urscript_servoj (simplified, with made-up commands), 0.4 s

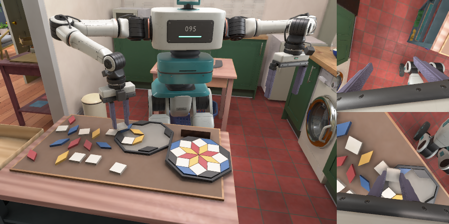R joints 105 70 -121 124 -95 74 27, 358 -308 52, 0 0 -100, -43 90 0, 41. L joints 116 81 -108 123 -82 94 -127, 350 360 166, 0 0 -100, 20 -98 0, 128. Torso joints 255. Base. Camera 1180 -199 545, -88 9 -48, 10 100 1
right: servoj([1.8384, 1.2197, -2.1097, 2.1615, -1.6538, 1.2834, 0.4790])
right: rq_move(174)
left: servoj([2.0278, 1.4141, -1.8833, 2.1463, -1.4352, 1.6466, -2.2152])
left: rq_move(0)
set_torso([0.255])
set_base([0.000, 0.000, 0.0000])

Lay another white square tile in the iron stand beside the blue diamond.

right: servoj([1.7969, 1.1015, -2.0856, 2.0946, -1.6387, 1.2440, 0.4609])
right: rq_move(184)
left: servoj([2.0273, 1.4149, -1.8833, 2.1460, -1.4349, 1.6461, -2.2160])
set_base([0.000, 0.000, -0.0002])
